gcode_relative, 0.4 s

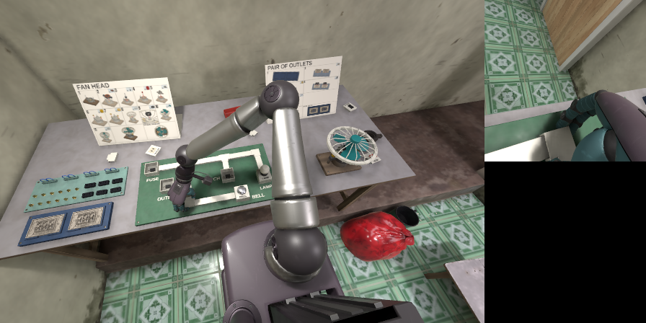R 340 298 860, 9 -10 -99, -71 69 -13, 35, tips 15 21 124, 24 71 126, 6 71 125, -10 43 56, -22 42 51. Base. Camera 11 141 1608, 54 -11 -83, -20 -98 0

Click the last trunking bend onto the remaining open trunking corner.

G91 G1 X-2.4 Y1.8 Z-5.2 A3.1 B3.2 C0.1 S19.9
